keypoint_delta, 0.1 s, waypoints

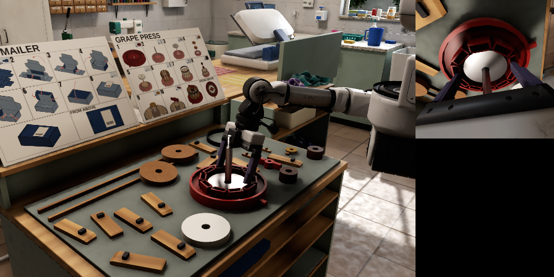R 78 461 914, -25 96 -16, 56 1 -83, 110. Base. Camera 1412, 1 37 93, 100 -2 0

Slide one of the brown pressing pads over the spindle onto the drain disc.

R507481507502500500502499501 B500500500
